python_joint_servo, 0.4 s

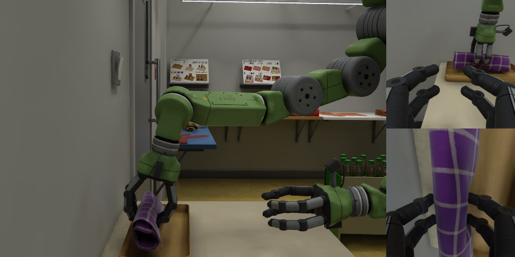R joints -20 39 23 30 147 93 -8, 689 0 64, 26 0 -97, -97 -1 -26, 42, tips 18 -29 147, 18 29 147, -18 30 147, -18 -29 147. L joints -44 -54 36 96 71 54 -1, 429 114 119, 100 4 -9, 4 -100 0, 34, tips 18 25 146, 18 -25 146, -18 -25 147, -18 25 146. Torso joints 726. Base. Camera 592 873 372, -1 -99 -12, -100 1 1
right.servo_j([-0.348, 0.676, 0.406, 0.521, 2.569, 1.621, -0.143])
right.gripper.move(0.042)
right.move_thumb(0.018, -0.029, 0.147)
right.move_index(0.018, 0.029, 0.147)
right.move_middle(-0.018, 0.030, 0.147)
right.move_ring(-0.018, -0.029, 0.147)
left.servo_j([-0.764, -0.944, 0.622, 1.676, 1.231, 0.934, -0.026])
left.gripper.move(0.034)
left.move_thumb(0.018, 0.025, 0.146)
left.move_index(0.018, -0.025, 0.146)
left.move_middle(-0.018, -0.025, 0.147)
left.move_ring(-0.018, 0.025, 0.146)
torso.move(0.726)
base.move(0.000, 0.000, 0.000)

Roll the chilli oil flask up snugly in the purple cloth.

right.servo_j([-0.350, 0.684, 0.372, 0.516, 2.584, 1.581, -0.121])
right.gripper.move(0.028)
right.move_thumb(0.018, -0.016, 0.143)
right.move_index(0.018, 0.010, 0.141)
right.move_middle(-0.018, 0.011, 0.141)
right.move_ring(-0.018, -0.009, 0.141)
left.move_index(0.018, -0.026, 0.146)
